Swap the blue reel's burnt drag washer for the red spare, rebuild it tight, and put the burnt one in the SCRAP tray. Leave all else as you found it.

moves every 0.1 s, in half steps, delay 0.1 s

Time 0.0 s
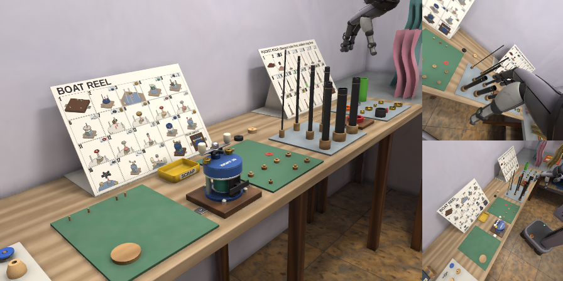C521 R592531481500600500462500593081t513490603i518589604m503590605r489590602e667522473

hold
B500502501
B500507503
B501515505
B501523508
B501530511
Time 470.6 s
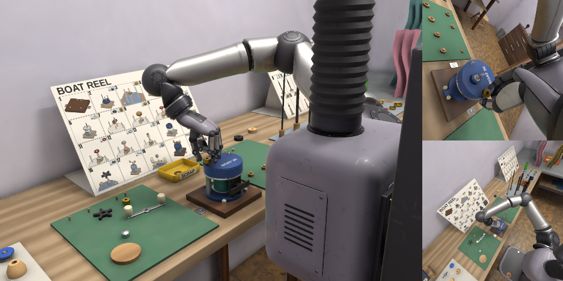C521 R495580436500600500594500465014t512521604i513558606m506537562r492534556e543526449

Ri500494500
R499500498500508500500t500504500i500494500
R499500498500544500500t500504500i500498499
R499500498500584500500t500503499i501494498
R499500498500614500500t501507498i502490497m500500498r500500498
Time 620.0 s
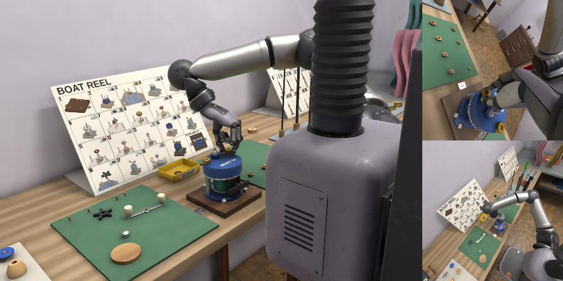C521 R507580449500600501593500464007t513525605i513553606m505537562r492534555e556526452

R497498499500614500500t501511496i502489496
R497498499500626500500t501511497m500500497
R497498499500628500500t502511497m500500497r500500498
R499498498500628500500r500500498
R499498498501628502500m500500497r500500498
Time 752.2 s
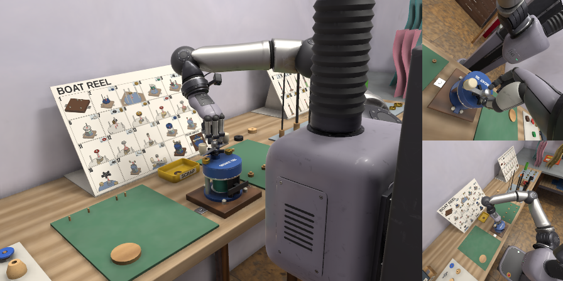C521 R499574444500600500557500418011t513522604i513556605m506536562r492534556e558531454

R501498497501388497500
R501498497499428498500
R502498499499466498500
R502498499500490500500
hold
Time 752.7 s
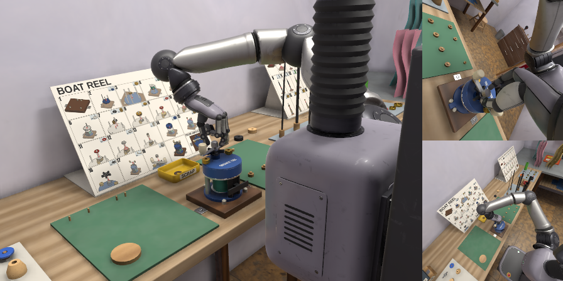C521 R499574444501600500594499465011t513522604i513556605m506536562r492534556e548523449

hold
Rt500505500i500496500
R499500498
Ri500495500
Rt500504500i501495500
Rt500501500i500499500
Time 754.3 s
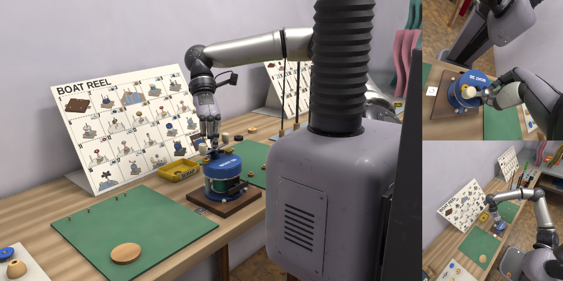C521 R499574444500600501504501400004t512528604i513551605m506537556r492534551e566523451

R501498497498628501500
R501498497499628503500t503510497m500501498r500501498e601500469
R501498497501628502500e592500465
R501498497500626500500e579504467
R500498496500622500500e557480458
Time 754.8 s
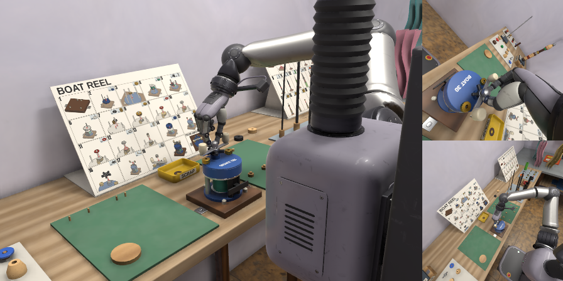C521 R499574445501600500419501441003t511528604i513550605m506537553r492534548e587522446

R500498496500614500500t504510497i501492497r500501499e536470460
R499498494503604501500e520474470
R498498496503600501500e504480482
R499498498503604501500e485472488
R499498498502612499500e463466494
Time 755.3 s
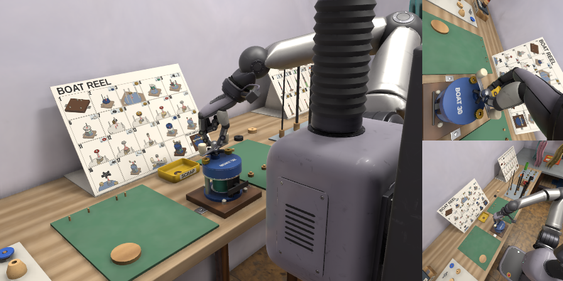C521 R499574445500600499402501522004t511528604i513550605m506538553r492535547e595519439

R499498498502620499500e440466506
R499498498504626500500e417474517
R499498498504628500500e397464509
R497498499504622500500
R496498497504586500500
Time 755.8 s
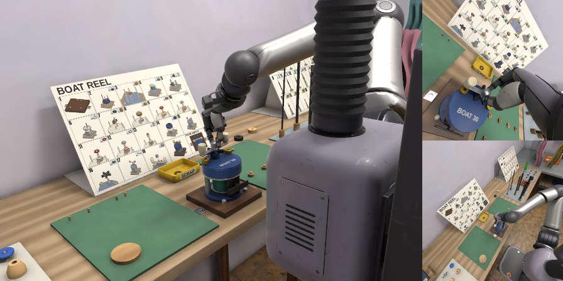C521 R500574445500600499456501590004t512528604i513550605m506538553r492535547e582512440

hold
hold
hold
hold
Rt504507498i501493498r500501500
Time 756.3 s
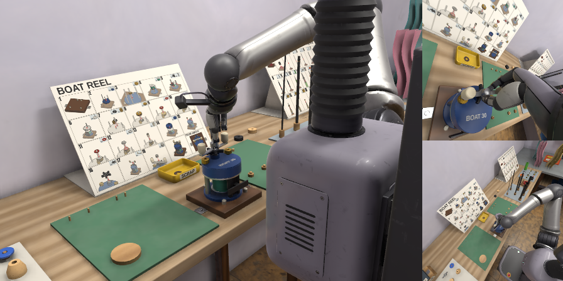C521 R500574445499600500492500600004t512528604i513551605m506538553r492535547e572506437

Rt501502499i500498499r500501500
R497498499t500499500i500501500r500499500
Rt500498500i500502500r500499500
Rt500497500i500503500
hold
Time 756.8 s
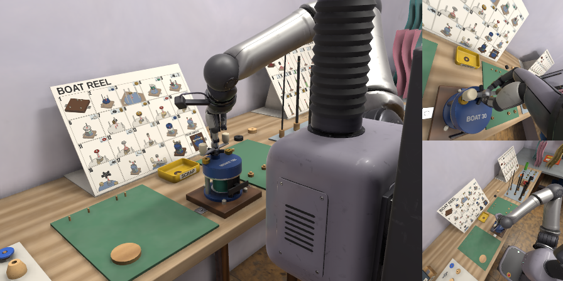C521 R499574445499600500492500600007t512526604i513553605m506538553r492535547e572506437

Ri500501500
Rt501499500m500499503r500499502
R499498498499494498500t501498500i500501500m500499506r500499504
R497500499499458498500i500502501m500498506r500499506e541526520
R497500499500416500500m499500506r500500506e580568543
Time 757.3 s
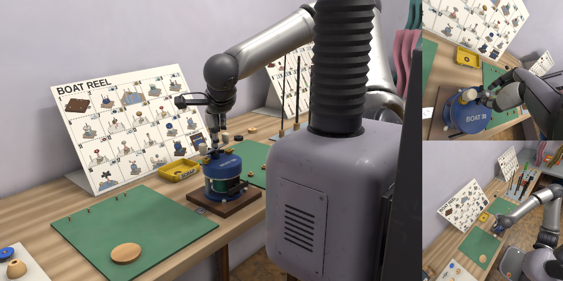C521 R499574445500600500489500599010t512523604i513555605m506536557r492534549e572506437

R500500500500386500500e608604553
R500498500500374500500t500500501m500501503r500500503
R498498501501372502500
R497498499501372502500
R497500499501372502500m500500501
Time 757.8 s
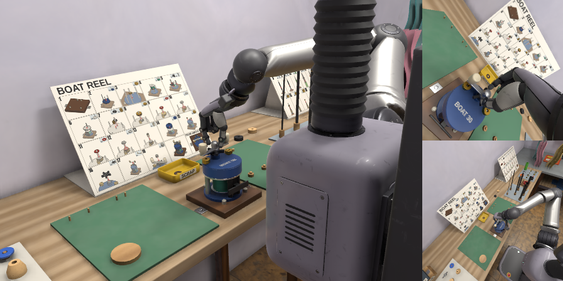C521 R499574445501600499418501557012t512522605i513557606m506536562r492534555e591525446

R497498499501372502500
R497498499501370502500
R497498499501370502500
R497498499501370502500
R496498497501370502500
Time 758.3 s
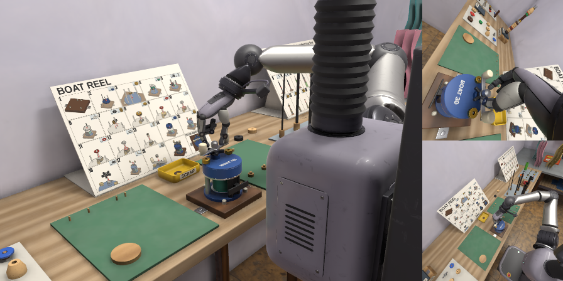C521 R499574445501600500406501465012t512522605i513557606m506536562r492534555e594535449

R496498496499370503500
R497498495498370501500e403492526
R497500495498370501500
R500500496500370500500
R500500496500372500500
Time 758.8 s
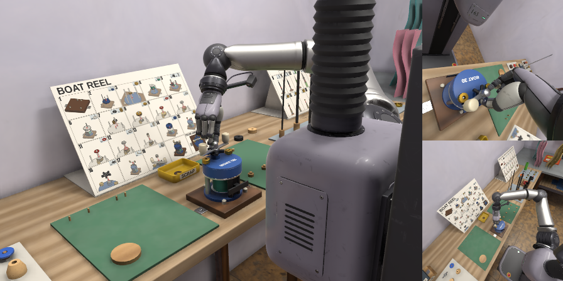C521 R499574444500600500477500403012t512522605i513557606m506536562r492534555e576533454

R501498497500372500500
R501498497500372500500
R501498497500372500500e419464476
R501498497502372499500e432440463
R501498497502380499500
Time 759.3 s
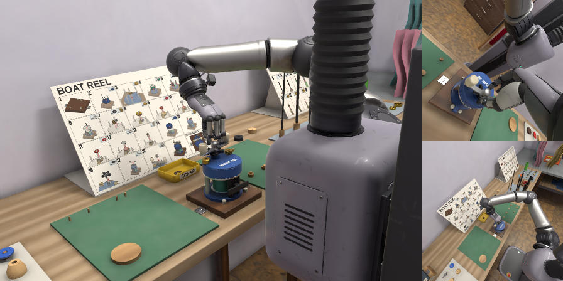C521 R499574444499600500567500426012t512522605i513557606m506536562r492534555e555530453

R501498497501414497500
hold
R500498500500486500500
hold
hold
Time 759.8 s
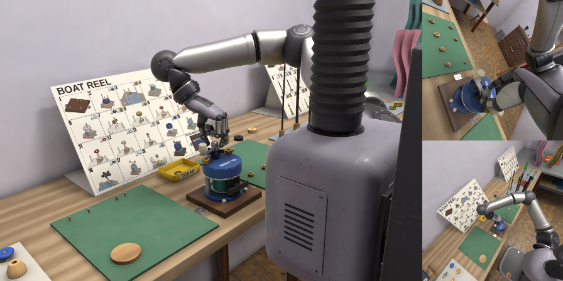C521 R499574444500600500594500465012t512522605i513557606m506536562r492534555e548523449

Rt500505500i500494500
Rt500506500
R501500497t500506500i500493500
Rt500502499i500496499
Rt501506498i501493498m500500499r500500499
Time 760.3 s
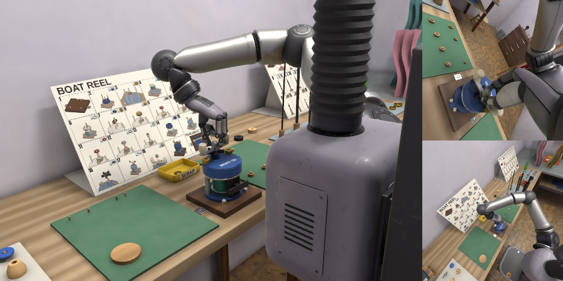C521 R499574444500600500594500465005t512526605i513552606m506536562r492534555e549523449

Rt501508497i502491497m500500497r500500497
R499498498t501509497
Rt501510497i502490497m500500497
Ri501490497m500500497r500500498
Rr500500498
R500498500500506500500m500500497r500500498
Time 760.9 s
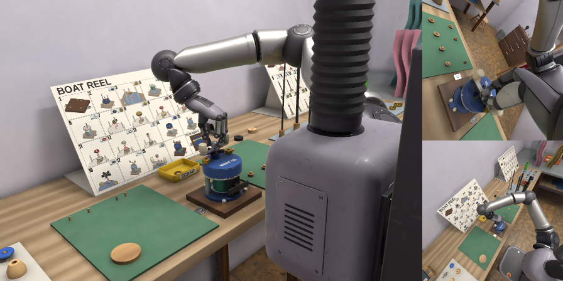C521 R499574444500600500594500465004t513527604i513551606m506537559r492534552e549523449

R499498498500542500500r500500498
R499498498500584500500i502489496m500500497r500500498
R499498498500614500500t502511497r500500498
R499498498500626500500i502488496m500500498r500501498
R497498499500628500500t503512496m500501498
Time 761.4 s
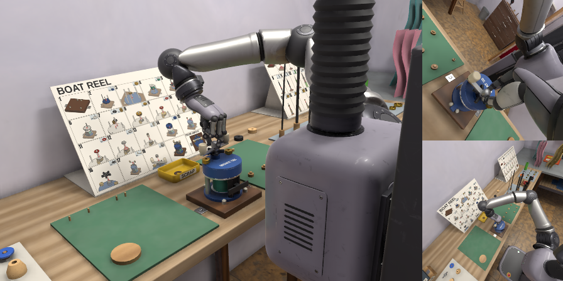C521 R499574444500600500573500432004t512527604i513550605m506537555r492534549e552524450

R497498499500630500500
R500498500500630500500r500501499
R500498500498630501500
R499498498498628501500
R499498498499628503500
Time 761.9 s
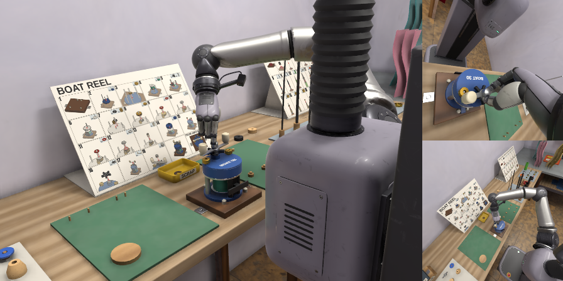C521 R499574445500600501484501401004t512528604i513550606m506538553r492536547e570523451

R499498498501628502500
R501498497501628502500e591496463
R500498496500626500500e579502465
R500498496499624503500
R500498496499614503500e537472459
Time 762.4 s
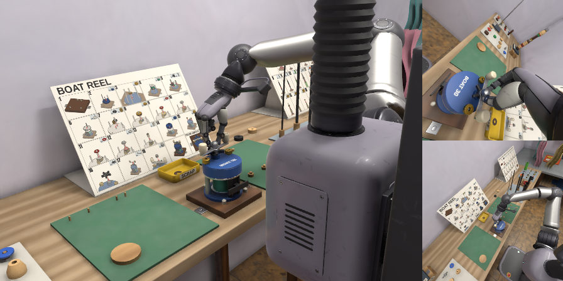C521 R499574445501600501410501457004t512528604i513550606m506538553r492536547e591523444

R500496496501606502500e521476471
R498498496501600502500e505484484
R498498496501604502500e484472486
R498498496503612501500e463466494
R498498496502620499500e438466506
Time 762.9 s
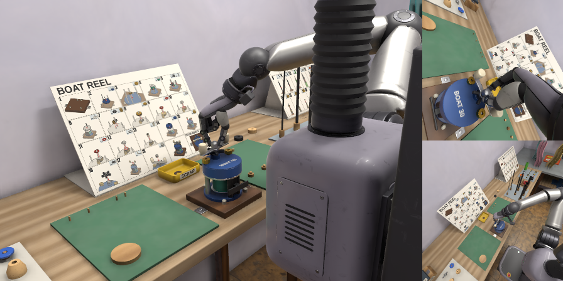C521 R499574445500600499407501537004t511528604i513550606m506538553r492536547e595518438

R499498498503626501500t504511497e418474519
R499498498503628501500e398464511
R498498496503622501500
R497498495504586500500
hold
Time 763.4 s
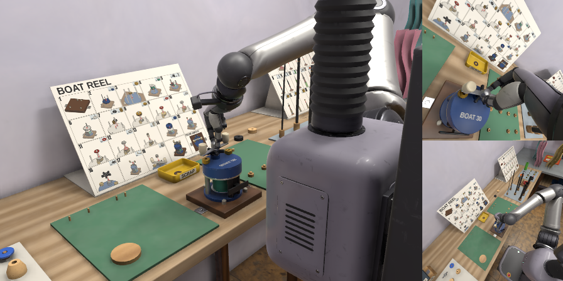C521 R500574445500600499473501596004t512527604i513550605m506538553r492536547e578510439

R499498498502514499500
R499498498t505513496i502489496
hold
R496498497
Rt502507498i501494498
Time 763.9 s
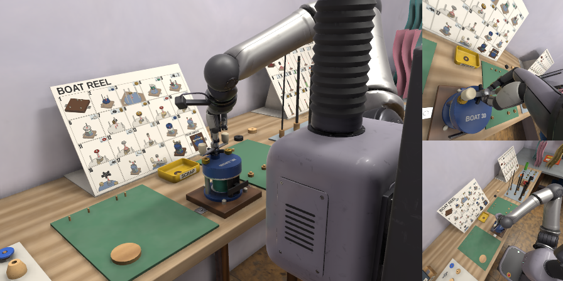C521 R500574445500600500492500600004t513527604i513550605m506538553r492536547e572506437

Rt500501500i500499500
Rt500499500i500501500
Rt500497500i500502500
Rt501496500i500503500
Rt500496500i499505500m500500501r500499501
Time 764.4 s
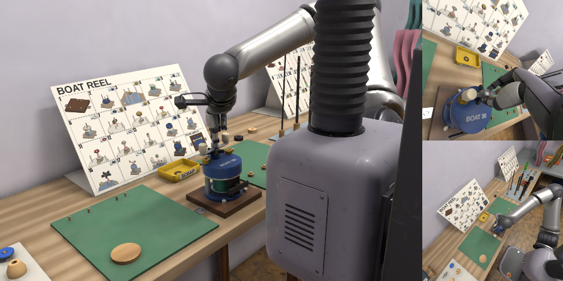C521 R499574445500600500492500600007t512525605i513552606m506538553r492536547e572506437

Rt500497500m500500503r500499504
Rt500499500m500499504r500498505
Rm500499506r500498505
Rr500499505
R499498498500484500500m499501503e516514510
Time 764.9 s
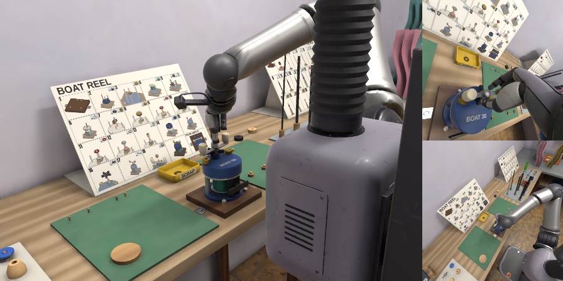C521 R499574445500600500492500600013t512522605i512557606m506537557r492534552e572506437

R497498499500444500500m499500502
R497500499500404500500m500500502e591582546
R500500500500382500500m500500503
R500500500500374500500m500500502e603618540
R497498499501372502500
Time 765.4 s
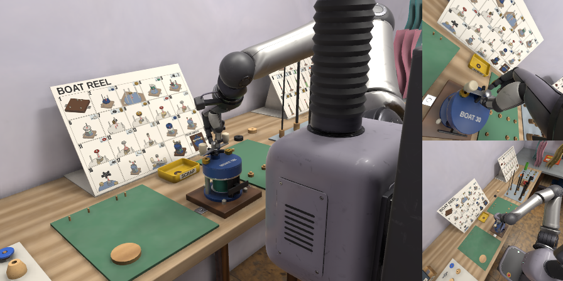C521 R499574445500600499449501586013t513522605i512557606m505537561r492533555e584517443

R497498499501372502500
R497498499503372501500
R497498499503372501500
R496498500501370502500
R496498500501370502500
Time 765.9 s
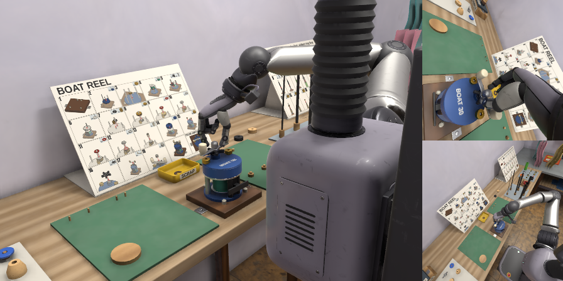C521 R499574445501600500400501507013t513522605i512557606m505537562r492533555e596535447

R497498499501370502500
R498498496499370503500
R497498495498370501500
R497498495498370501500
R498498496500370500500e395492519
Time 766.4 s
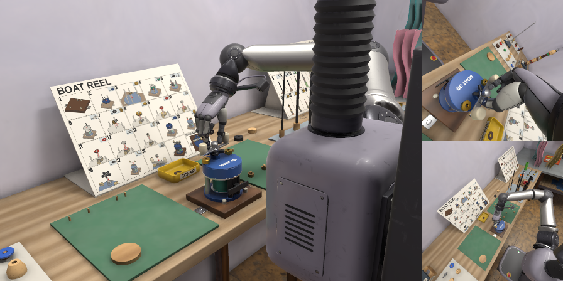C521 R499574445501600501438501422013t513522605i512557606m505537562r492533555e583534452

R500500496500370500500
R500500496500372500500
R500500496500372500500
R501498497500372500500e413478488
R499498498500372500500e423454472
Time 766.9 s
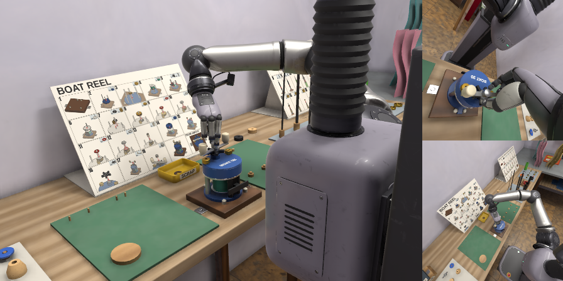C521 R499574444500600500530500405013t513522605i512557606m505537562r492533555e561532455

R501498497502372499500e435440461
R501498497502388499500
R501498497501428497500
R502498499499466498500
R500498500500490500500
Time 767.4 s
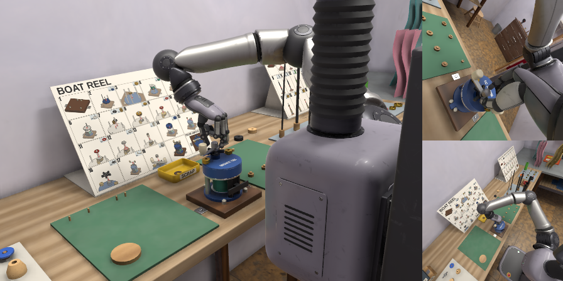C521 R499574444500600500592500461013t513522605i512557606m505537562r492533555e549523449

hold
hold
Rt500505500i501492500
hold
Rt500505500i501492499
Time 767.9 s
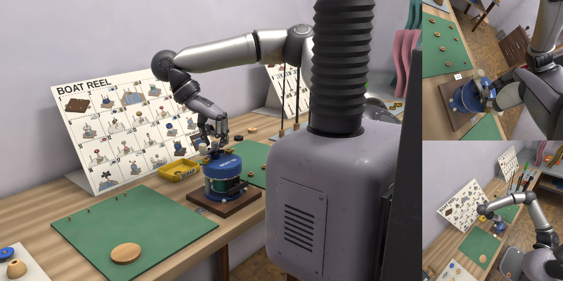C521 R499574444500600500594500465009t513524605i513554606m505537562r492533555e548523449

Rt500505500i500497499
Rt500501500i501495499
Rt500506498i501491497m500500499r500500499
Rt501509497i502486496m500500497r500500498
Rt501511496i502485495
Rm500500497r500500497
Rm500500497
Rr500500498
Rm500500497r500500498
R500498500500516500500
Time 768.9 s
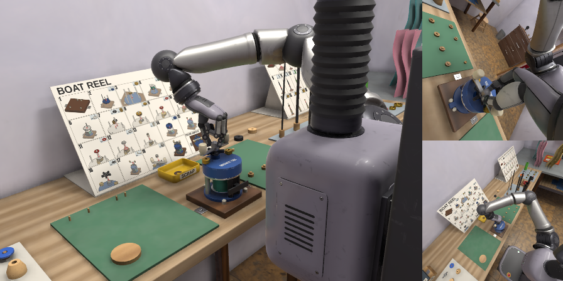C521 R499574444500600500594500465004t512527604i513550606m505537558r492533552e549523449

R500500500500556500500m500500497r500500498
R497500499500596500500
R497498499500620500500
R497498499500628500500t503511497m500501498r500501498
R498498501500630500500
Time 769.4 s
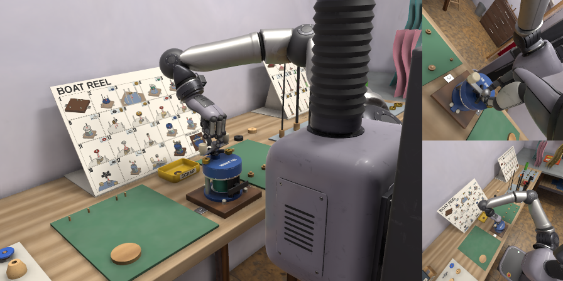C521 R499574444500600500569500428004t511527604i513550606m505537554r492533549e553523450

R498498501500630500500
R498498501500630500500
R500498500498630501500i502487496r500501499
R500498500498630501500
R500498500499630503500
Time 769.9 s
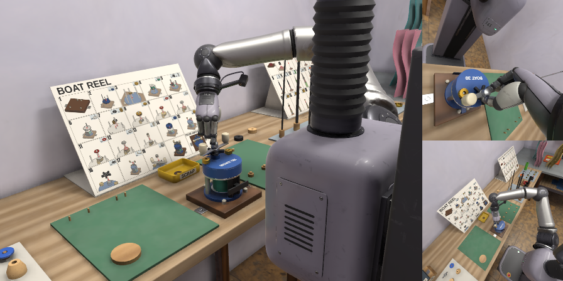C521 R499574444500600501479501402004t512527604i513550606m505538553r492535547e571523450

R499498498499630503500
R499498498499628503500e588502467
R501498497498626501500e573502468
R498498496498622501500e551478459
R500498496499614503500e532472461
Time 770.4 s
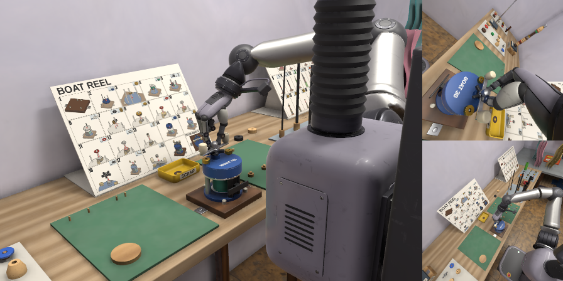C521 R499574445501600501408501462004t512527604i513550606m505538553r492535547e591522444

R500498496501604502500e516478474
R500498496501602502500e501480484
R498498496501608502500e478470488
R498498496501616502500t504511496r500501500e456466497
R500500496501622502500e434470511
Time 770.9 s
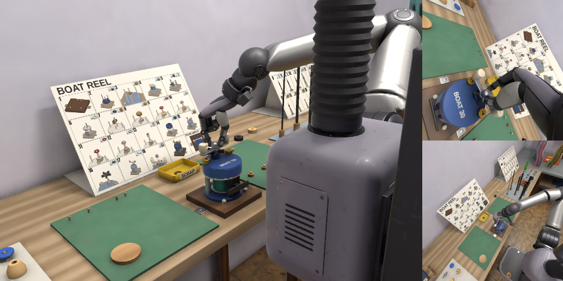C521 R499574445501600500409501541004t511527604i513549606m505538553r492535547e594517438

R499498498501626502500e412476520
R499498498503628501500e394462507
R498498496503614501500
R497498495503574501500
hold
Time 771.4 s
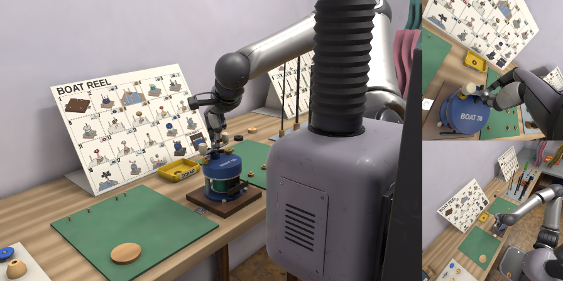C521 R500574445500600500477500597004t512526604i513549606m505538553r492536547e576509439

hold
hold
hold
Rt502507499i501493498
Rt500501500i500499500
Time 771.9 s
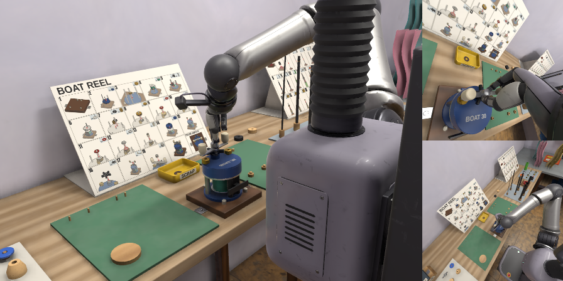C521 R500574445500600500492500600004t512527604i513549606m505538553r492536547e572507438

Rt500499500i500501500
Rt500497500i500502500
Rt501496499i500503499
Rt501495500i500506499m500500501r500499501
Rt501497500i500507499m500501503r500499504
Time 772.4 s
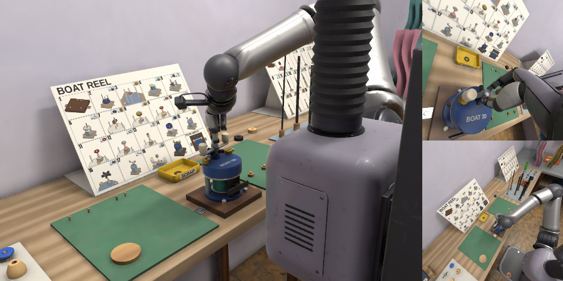C521 R499574445500600500491500600009t512524604i513552606m505538553r492536547e572507438

Rt500500501i499504500m500500504r500497505
R499498498500486500500m500499507r500498506
R497498499500446500500t500501500i500499500r500499505e553534520
R497500499500406500500m500500503e590580544
R500500500500380500500m500500502
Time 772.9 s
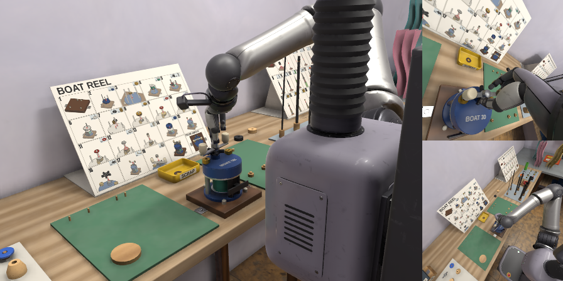C521 R499574445500600500481500598013t512522605i512558606m505537559r492533553e575508439

R500500500500374500500r500500501e602616538
R497498499503372501500
R497498499503372501500m500500501
R497498499503372501500m500500501
R498498501501370502500
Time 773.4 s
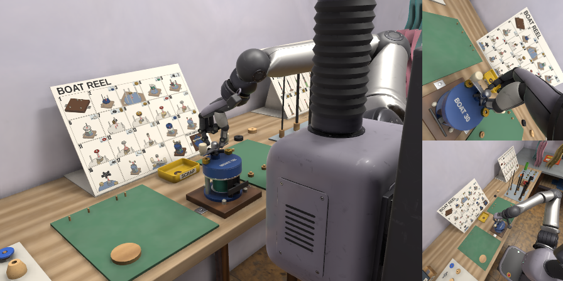C521 R499574445501600500410501544013t512522604i513557605m505537561r492534555e594530446

R497498499501370502500
R496498500501370502500
R496498497501370502500
R496498497500370500500
R497498495498370501500
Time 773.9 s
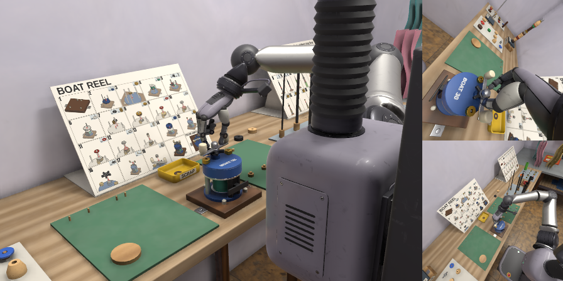C521 R499574445501600501413501451012t512522604i513557605m506537562r492534555e591535450

R497498495498370501500
R498498496498370501500e398494520
R498500496500372500500
R500500496500372500500
R500500496500372500500
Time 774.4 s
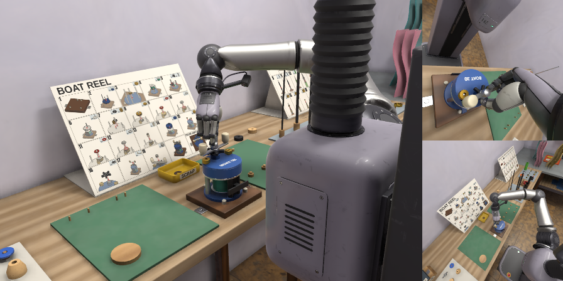C521 R499574444500600500492500400012t512522604i513557605m506537562r492534555e570532455

R501498497500372500500e414476485
R501498497500372500500e422452470
R501498497502372499500e435440461
R501498497502388499500
R501498497501428497500
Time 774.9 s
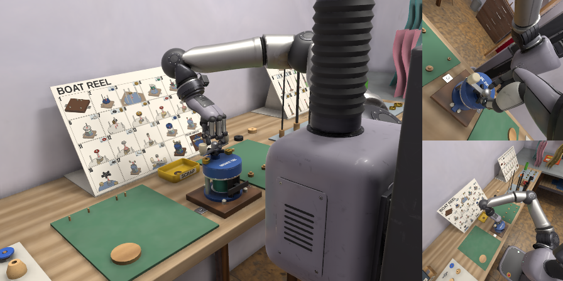C521 R499574444499600500578501437012t512522604i513557605m506537562r492534555e552526451

R502498499499466498500
R502498499500490500500
hold
hold
Rt500504500i500495500
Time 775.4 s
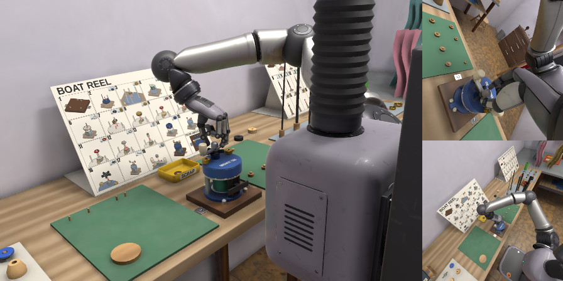C521 R499574444500600500594500465012t512522604i513557605m506537562r492534555e549523449

hold
Rt500504500i500495500
Rt500504500i500494500
hold
Ri501496498
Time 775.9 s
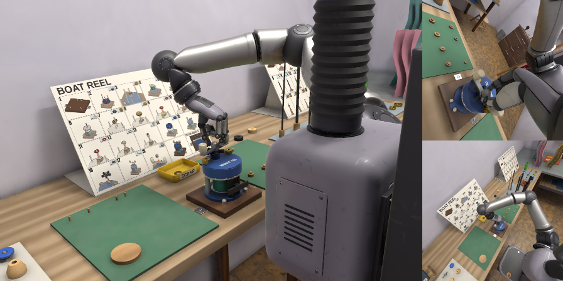C521 R499574444500600500594500465006t512526604i513552606m506537562r492534555e549523449

Rt501507498i501492497m500500498r500500498
Rt501509497i502491496m500500497
Rt501509497r500500497
Rt501510497i502489497m500500497
Rm500500497r500500498
Rr500500498
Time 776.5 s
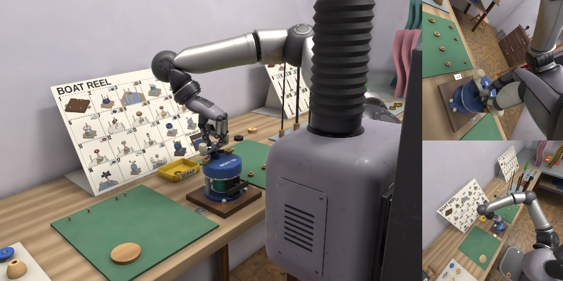C521 R499574444500600500594500465004t512527604i514551605m506537559r492534552e549523449

R498498501500516500500t502511497m500500497r500500498
R497498499500556500500i502489496r500500498
R497498499500596500500m500500498r500500498
R497498499500620500500m500500498r500501498
R498498501500628500500
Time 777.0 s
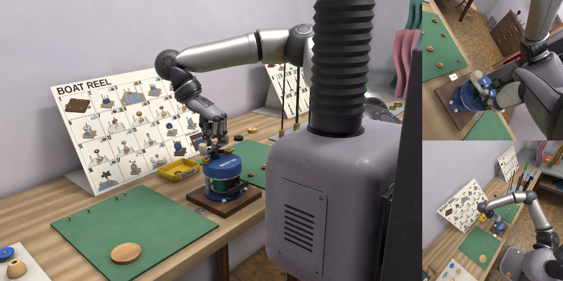C521 R499574444500600500581500441004t512527604i514550606m506537555r492534550e551523449

R497498499500628500500
R497498499500630500500
R497498499500630500500t503510497m500501499r500501499
R497498499499630503500
R499498498499628503500
